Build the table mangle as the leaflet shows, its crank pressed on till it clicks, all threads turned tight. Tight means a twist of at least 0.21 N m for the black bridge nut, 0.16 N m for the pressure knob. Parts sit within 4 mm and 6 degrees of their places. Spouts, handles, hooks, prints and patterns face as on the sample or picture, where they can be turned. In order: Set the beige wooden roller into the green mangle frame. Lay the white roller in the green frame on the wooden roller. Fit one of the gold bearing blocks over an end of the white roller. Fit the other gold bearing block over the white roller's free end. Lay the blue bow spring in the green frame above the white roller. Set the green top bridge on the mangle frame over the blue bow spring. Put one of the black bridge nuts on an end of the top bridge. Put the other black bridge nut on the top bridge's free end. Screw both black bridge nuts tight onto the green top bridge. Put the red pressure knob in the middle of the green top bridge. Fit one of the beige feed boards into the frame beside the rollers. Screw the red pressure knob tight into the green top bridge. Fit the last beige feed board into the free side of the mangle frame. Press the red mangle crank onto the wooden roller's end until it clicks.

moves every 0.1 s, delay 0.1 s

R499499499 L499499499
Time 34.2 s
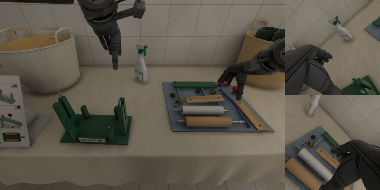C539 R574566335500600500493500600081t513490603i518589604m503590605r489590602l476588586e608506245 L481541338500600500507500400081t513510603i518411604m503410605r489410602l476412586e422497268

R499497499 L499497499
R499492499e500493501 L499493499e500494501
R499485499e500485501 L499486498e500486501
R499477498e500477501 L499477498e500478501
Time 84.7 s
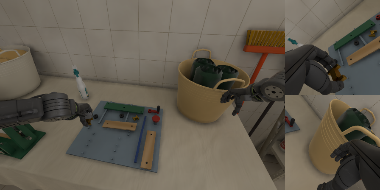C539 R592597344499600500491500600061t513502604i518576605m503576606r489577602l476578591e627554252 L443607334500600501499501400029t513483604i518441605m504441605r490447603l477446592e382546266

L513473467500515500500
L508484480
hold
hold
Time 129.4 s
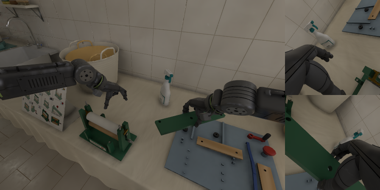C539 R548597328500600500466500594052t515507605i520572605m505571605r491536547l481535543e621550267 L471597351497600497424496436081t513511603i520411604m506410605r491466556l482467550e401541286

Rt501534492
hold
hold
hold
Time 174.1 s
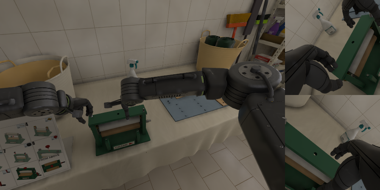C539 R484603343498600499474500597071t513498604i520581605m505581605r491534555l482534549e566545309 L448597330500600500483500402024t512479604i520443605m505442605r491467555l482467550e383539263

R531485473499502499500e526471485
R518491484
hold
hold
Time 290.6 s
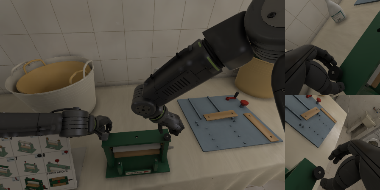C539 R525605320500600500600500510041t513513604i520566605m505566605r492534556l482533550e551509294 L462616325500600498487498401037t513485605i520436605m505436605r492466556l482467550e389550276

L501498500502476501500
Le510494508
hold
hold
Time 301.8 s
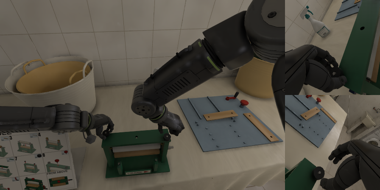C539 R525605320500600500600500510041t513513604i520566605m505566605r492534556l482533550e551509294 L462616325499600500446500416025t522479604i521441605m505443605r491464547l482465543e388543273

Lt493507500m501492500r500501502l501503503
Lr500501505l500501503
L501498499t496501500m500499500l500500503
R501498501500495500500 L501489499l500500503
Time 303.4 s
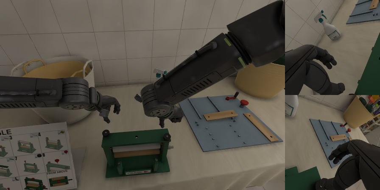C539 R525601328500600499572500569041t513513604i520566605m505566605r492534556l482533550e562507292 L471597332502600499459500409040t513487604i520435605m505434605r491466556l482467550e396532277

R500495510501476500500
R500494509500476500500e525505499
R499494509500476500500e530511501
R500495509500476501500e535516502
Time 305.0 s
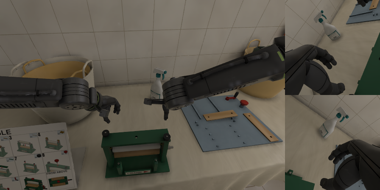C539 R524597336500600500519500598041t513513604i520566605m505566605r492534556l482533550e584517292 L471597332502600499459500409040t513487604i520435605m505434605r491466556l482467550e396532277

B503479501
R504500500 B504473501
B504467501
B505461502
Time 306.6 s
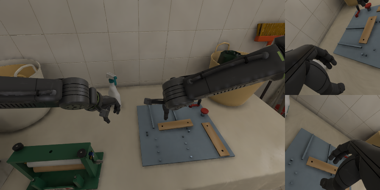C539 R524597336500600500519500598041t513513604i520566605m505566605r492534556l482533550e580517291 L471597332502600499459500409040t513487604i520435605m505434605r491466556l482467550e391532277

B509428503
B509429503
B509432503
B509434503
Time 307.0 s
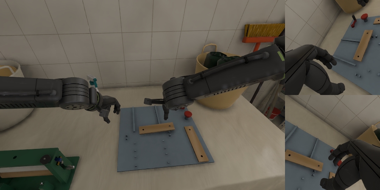C539 R524597336500600500519500598041t513513604i520566605m505566605r492534556l482533550e580517291 L470597332502600499459500409040t513487604i520435605m505434605r491466556l482467550e391532277

B508437503
B508440502
B507444502
B507449502
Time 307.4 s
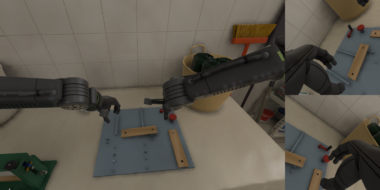C539 R524597336500600500519500598041t513513604i520566605m505566605r492534556l482533550e580517291 L470597332502600499459500409040t513487604i520435605m505434605r491466556l482467550e392532277

B506454502
B505458502
B504464502
B504470501
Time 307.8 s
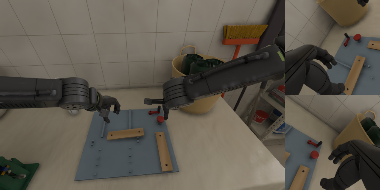C539 R524597336500600500519500598041t513513604i520566605m505566605r492534556l482533550e581517291 L470597332502600499459500409040t513487604i520435605m505434605r491466556l482467550e393532277

B503476501
B502482501
L498500499 B502488501
hold
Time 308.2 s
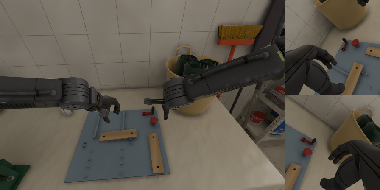C539 R524597336500600500519500598041t513513604i520566605m505566605r492534556l482533550e582517291 L470597332502600499459500409040t513487604i520435605m505434605r491466556l482467550e394532277

hold
hold
hold
hold
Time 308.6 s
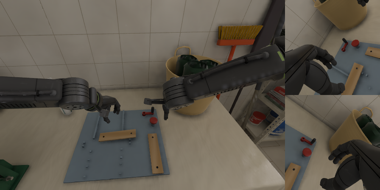C539 R524597336500600500519500598041t513513604i520566605m505566605r492534556l482533550e584517291 L471597332502600499459500409040t513487604i520435605m505434605r491466556l482467550e396532277

hold
hold
hold
hold
R498509510500495500500t500495500i500505500m500505500e504517509 L498512505500495499500t500505500i500495500m500496500
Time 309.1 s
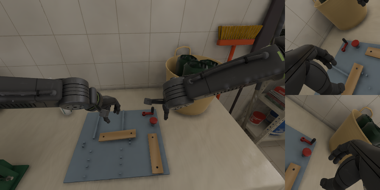C539 R524597336500600500519500598041t513513604i520566605m505566605r492534556l482533550e583517291 L470597332502600499459500409040t513487604i520435605m505434605r491466556l482467550e395532277

R496520523500489500500t500490500i500510500m500509500e509534516 L496525512500490499500t500510500i500490500m500490500
R493532537500483500500e512551522 L494540521500485498500t500511500i500489500m500490500
R492539546500479500500e507556523 L493549527500482497500
R492542550501477500500e499549521 L491554529500479497500
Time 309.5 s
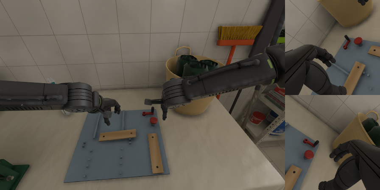C539 R523602342500600500509500600056t512505604i520574605m505574605r492534556l482533550e585525296 L470604336503600499467500406057t513495604i520426605m505426605r491466556l482467550e397535281

R491544551501477500500e492543519 L491556528500478497500
R491544550501477501500e488545518 L491557526500479497500
R491546548501477501500e484545517 L491557525500480497500
R493551542501480501500e481544515 L493559521500483497500
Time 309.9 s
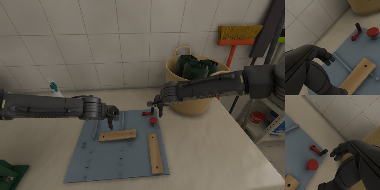C539 R520616359501600499483501599060t513503604i520576605m505575605r492534556l482533550e584540302 L467622345507600499490500401063t513498604i520423605m505423605r491466556l482467550e401547287

R494555534502484501500e475542515 L495559516500487498500
R496553522502489501500 L497554509501492499500
R498546512 L498545504
R499531504 L499529500
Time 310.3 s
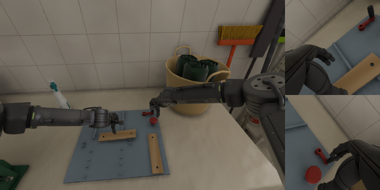C539 R518634371500600499464501593060t513503604i520576605m505575605r492534556l482533550e577553306 L465641351510600500506499400063t513498604i520423605m505423605r491466556l482467550e406560291

R499516500501499500500
hold
hold
hold
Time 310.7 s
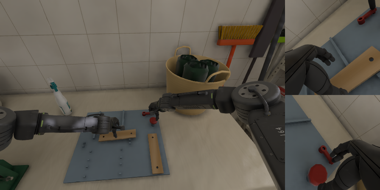C539 R517642372500600500462500592060t513503604i520576605m505575605r492534556l482533550e575559307 L465649351510600501507500400063t513499604i520423605m505423605r491466556l482467550e408565292

R501509498 L499509500
R501519497 L498519501
R501525497 L498525501
R500525498 L499525500e511515504
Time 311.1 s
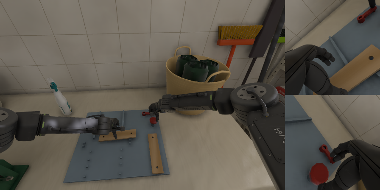C539 R517644372500600500462500592060t513503604i520576605m505575605r492534556l482533550e575561308 L464651352510600501507500400063t513498604i520423605m505423605r491466556l482467550e408567292

R500521499 L500521500e508512502
R500516498 L500517499
R501509498 L500510499
R500504498
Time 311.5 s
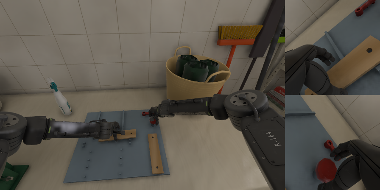C539 R517652372500600500462500592060t513503604i520576605m505575605r492534556l482533550e573566308 L464659352510600501507500400063t513499604i520423605m505423605r491466556l482467550e410572292

hold
hold
hold
Rt500507500i500494500m500495500 Lt500493500i499506500m500505500
hold
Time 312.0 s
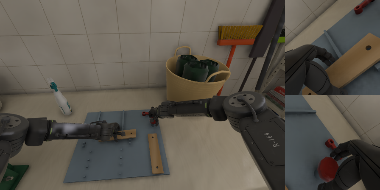C539 R517653372500600500462500592060t513503604i520576605m505575605r492534556l482533550e573567308 L464660352510600501507500400063t513498604i520423605m505423605r491466556l482467550e411573292

Rt500507500i500494500m500495500 Lt500493500i500505500m500505500
Rt500506500i500495500m500495500 Lt500494500i500505500m500505500
Ri500495500m500495500 Lt500495500i500505500m500505500
Rt500500501i500499500m500500501 Lt500499500i500501500m500501500
Rt500507500i499497500m500498500r500500499l500500499 Lt500491500i500503500m500502500r500500499
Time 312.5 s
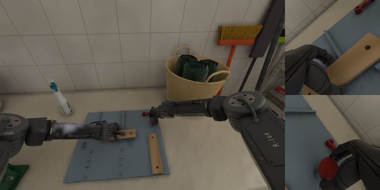C539 R517653372500600500462500592047t512509605i520568605m505569605r492534556l482533550e573567308 L464660352510600501507500400050t513492604i520430605m505430605r491467556l482467550e411573292

Rt501515499i499494500m500495499r500500498l500500498 Lt501484499i500506500m500505499r500500497l500500498
Rt501520497i499491499m500492498r500500497l501500498 Lt501480497i499509499m500508498
Rt501518497m500492498l501501498 Lm500509498
R500495499t501518497i499489499m500490498r500500498l501501498 L500495499t501481497i499510499m500510498r500500498l501500498
R500487499r500500498l500500498 L500487499r500500498
R500478499r500500498l500500498e502484501 L500477499r500500498l501500498
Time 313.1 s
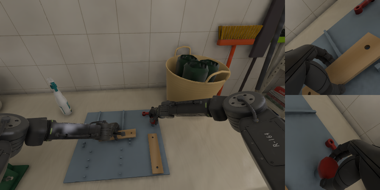C539 R517653372500600500462500592044t512512605i520568605m505568605r492534552l482534547e573567307 L464660352510600501507500400047t513489604i520430605m505430605r491467553l482467547e411573292

R500470498r500500498l500500498 L500470499
R501461496500499500500 L500461498500501500500r500500498l500500498
R501450492500497500500t502519496r500500498l500501498 L499450496e490466498
R502446483500492500500 L496441491500503501500
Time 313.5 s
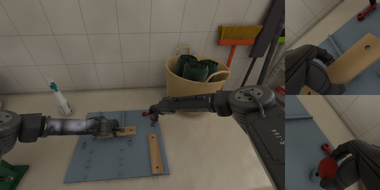C539 R518645372500600500462500592044t512512605i520568605m505568605r492533550l482534545e575561307 L464652352510600501507500400047t513490604i520430605m506430605r492467550l482467545e408567292

R503448471500486499500e532471486 L493437484500505502500r500499498l500499499
R505453461500480499500r500501499l500501499 L489437478500507502500
R505457455500477500500 L488437474499509502500
R505460453499476500500 L486438472499510502500e473460471
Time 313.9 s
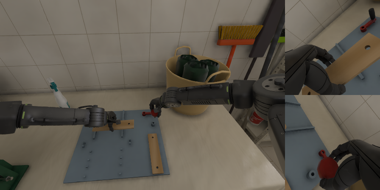C539 R518628365500600501450500587044t513512604i520568605m505568605r492534548l482535543e585551303 L462632348508600501503501400047t513490604i520430605m506430605r492466548l482466544e401554288

R505462453499475500500 L486438471499510502500e474462468
R505463453499475500500t501519497r500501499 L486438471500510502500e476465466
R505463453499475500500 L486438471500510502500e478469464
R505462452499475500500 L486438471500510502500
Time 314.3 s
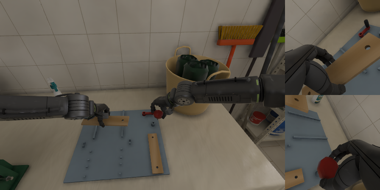C539 R520615350501600501429500570044t513512604i520568605m505568605r492535548l482535543e596543296 L457612340506600500492500400047t513490604i520430605m506430605r492466548l482466543e392541278

R505462453499475500500 L486438471500509502500
R505465456499477500500 L486438471499510502500
R504470461499480500500 L486438472499510502500
R503477471499485500500 L487442474499509502500e487488467
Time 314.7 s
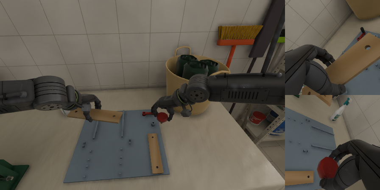C539 R522603336501600501412500548044t513511604i520568605m505568605r492535547l482535543e604540288 L453591331504600500481501402047t513490604i520430605m506430605r492466548l482466543e385534265

L489449477500508502500e490490472
L492462482500506502500
R500498497500498500500
L498490495
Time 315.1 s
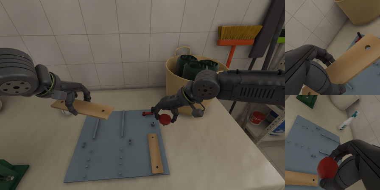C539 R523597329501600500407500536044t513511604i520568605m505568605r492535547l482535543e608540285 L449574323502600500472500404047t513490604i520430605m506430605r492466548l482466543e381531255

hold
hold
hold
hold
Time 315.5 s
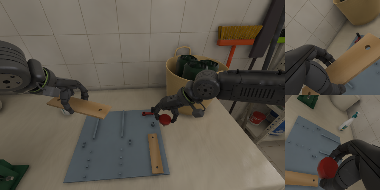C539 R522597328501600500407500536044t513511604i520568605m505568605r492535547l482535543e608540285 L448572322501600499471500404047t513490604i520430605m506430605r492466548l482466543e380530254

B500503500
B499508500
B498513500
R497499498500500500500 B498518499
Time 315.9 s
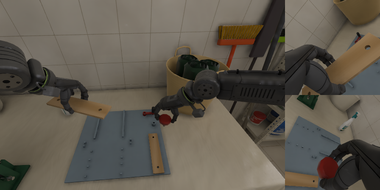C539 R522598328500600500407500536044t513511604i520568605m505568605r492535547l482535543e607540285 L448572322501600499471499404047t513490604i520430605m506430605r492466548l482466543e380530254

R497498498 B498524499
B497529500
Rt500519497i500490499r499501500 B496534500
B495539499
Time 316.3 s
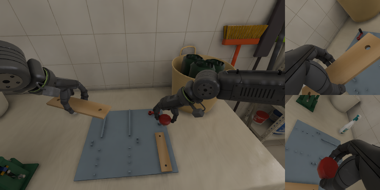C539 R522597328500600500407500536044t513511604i520568605m505568605r492535547l482535543e609540285 L448572322501600499471500404047t513490604i520430605m506430605r492466548l482466543e382530254

R499499498 B495544499
B495548499
B494551499
B493555499
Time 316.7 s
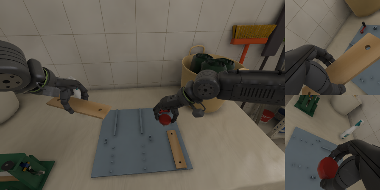C539 R522597328500600500407500536044t512511604i521568606m506568605r491536547l482535543e610540285 L448572322501600499471500404047t513490604i520430605m506430605r492466548l482466543e383530254

B493559499
B493562499
B493564499
B493566499
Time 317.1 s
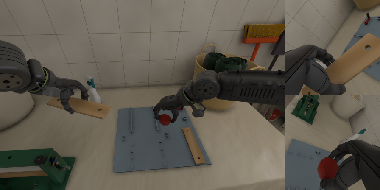C539 R522597328500600500407500536044t512511604i521568606m506568605r491536547l482535543e611540285 L448572322501600499471500404047t513490604i520430605m506430605r492466548l482466543e384530254

Rt502519497 B493569498
B492570498
B492571499
B492572499
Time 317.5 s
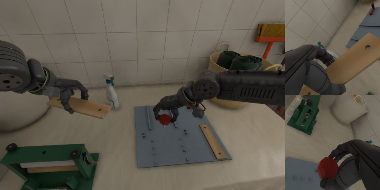C539 R522597328500600500407500536044t512511604i521568606m506568605r491536547l482535543e611540285 L448572322501600499471500404047t513490604i520430605m506430605r492466548l482466543e384530254

Lt502481497m499510498r500499499l500499499 B492573499
B491572499
B491572499
Rt503519497i498490499 B492571498
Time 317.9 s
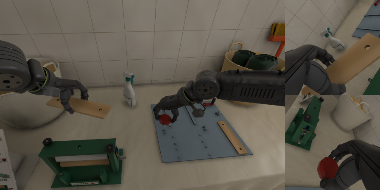C539 R523597328500600500407500536044t512511604i521568606m506568605r491536547l482535543e608540285 L448572322501600499471500404047t514490604i520430605m505430605r492465547l482465543e381530254

Lm500509499r500499500 B493569498
B493567499
B492566499
B493563499
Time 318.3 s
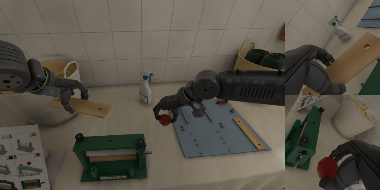C539 R523597328500600500407500536044t514511605i520568606m505567605r491536547l482535543e611540285 L448572322501600499471500404047t514490604i520430605m505430605r492464547l482465543e384530254

B493560499
B494557499
B494553499
B494549499
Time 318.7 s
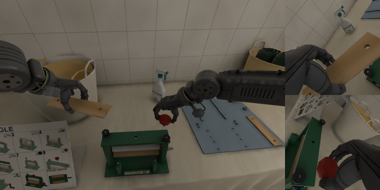C539 R523597329500600500407500536044t514511605i520568606m505567605r491536547l482535543e611540285 L448572322501600499471500404047t514490604i520430605m505430605r492464547l482465543e384530255

Rt500520496m499492498 B495545499
B496541499
B496536499
B496531499
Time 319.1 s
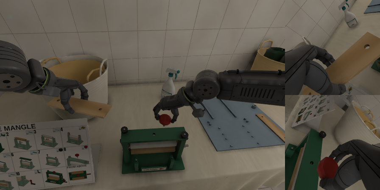C539 R523597328500600500407500536044t513512604i520568606m504568605r491536547l482535543e610540285 L448572322501600499471500404047t514490604i520430605m505430605r492464547l482465543e383530254

B497526500
Lt500481497 B498520500
B498515500
B499510499
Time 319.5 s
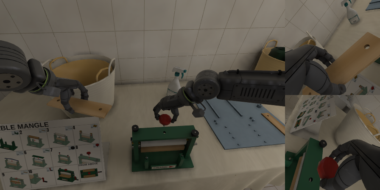C539 R523597329500600500407500536044t513512604i520568606m504568605r491536547l482535543e609540285 L448572322501600499471500404047t513490604i520430605m505430605r492464547l482465543e382530254

hold
hold
hold
hold
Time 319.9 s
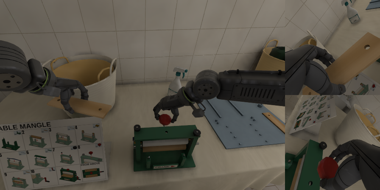C539 R522597328500600500407500536044t513512604i520568606m504568605r491536547l482535543e608540285 L448572322501600499471500404047t513490604i520430605m505430605r492464547l482465543e380530254

Rt500519497
hold
hold
hold
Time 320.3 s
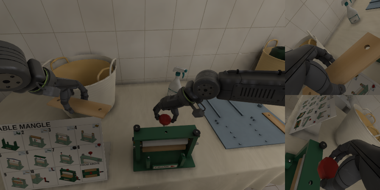C539 R522597328500600500407500536044t512512604i520568606m504568605r491536547l482535543e608540285 L448572322501600499471500404047t513490604i520430605m505430605r492464547l482465543e381530254

hold
R501499499500494500500
R501500499500488500500
R502500499500482500500
R502501499500478500500
